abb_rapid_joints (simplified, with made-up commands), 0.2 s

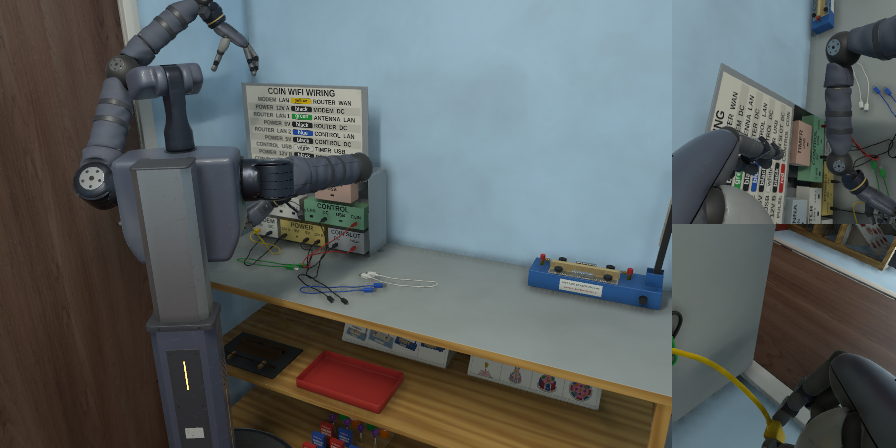R joints 81 47 -105 96 -34 39 3, 525 -58 925, 56 73 -39, -83 44 -35, 4, tips 16 34 124, 16 59 126, 7 45 62, -10 43 56, -22 42 51. L joints 143 -3 -85 42 -46 96 156, 423 -93 1450, 15 16 -97, -13 98 15, 96, tips 15 12 123, 21 -106 124, 4 -106 125, -13 -107 122, -28 -104 102. Torso joints 702. Base. Camera -1350 -373 1599, 94 -1 -35, -2 -100 -3
T_ROB_R: MoveAbsJ [81.3,47.0,-104.7,96.3,-34.2,39.1,3.4], v10, fine, tool0;
T_ROB_R: g_MoveTo 3.5;
T_ROB_R: Set_thumb [15.9,33.5,124.2];
T_ROB_R: Set_index [16.4,59.3,125.6];
T_ROB_R: Set_middle [6.8,44.9,62.4];
T_ROB_R: Set_ring [-10.4,42.9,55.7];
T_ROB_R: Set_little [-22.0,42.3,50.9];
T_ROB_L: MoveAbsJ [142.8,-3.3,-85.3,42.5,-46.5,96.2,156.3], v10, fine, tool0;
T_ROB_L: g_MoveTo 96.0;
T_ROB_L: Set_thumb [15.1,12.0,123.1];
T_ROB_L: Set_index [21.1,-105.7,124.2];
T_ROB_L: Set_middle [4.0,-106.2,125.3];
T_ROB_L: Set_ring [-12.5,-106.9,121.6];
T_ROB_L: Set_little [-28.1,-104.4,102.2];
Set_torso [701.8];
Set_base [0.0,0.0,0.0];

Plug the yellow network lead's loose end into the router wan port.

T_ROB_R: MoveAbsJ [80.5,47.1,-104.6,97.2,-32.8,31.1,8.2], v100, fine, tool0;
T_ROB_R: g_MoveTo 0.0;
T_ROB_R: Set_thumb [16.9,50.5,118.2];
T_ROB_R: Set_index [18.4,42.3,118.6];
T_ROB_R: Set_middle [6.8,44.6,63.1];
T_ROB_R: Set_ring [-10.5,42.6,55.8];
T_ROB_R: Set_little [-21.4,41.5,51.1];
T_ROB_L: Set_thumb [15.0,12.0,123.1];
T_ROB_L: Set_index [21.1,-105.6,124.2];
Set_base [0.1,0.0,0.0];
